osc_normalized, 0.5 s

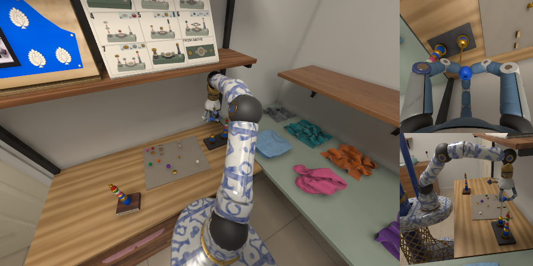R 562 -232 988, 1 0 -100, 78 62 1, 20, tips 0 -20 132, 15 9 132, -15 8 132. Base. Camera 14 114 1500, 65 -32 -69, -44 -90 0

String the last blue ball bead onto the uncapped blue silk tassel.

[-0.038, -0.043, -0.004, 0.000, 0.000, 0.000, 0.92, 0.000, 0.000, 0.000, 0.000, 0.000, 0.000, 0.000, 0.000, 0.000, 0.000, 0.000, 0.000]
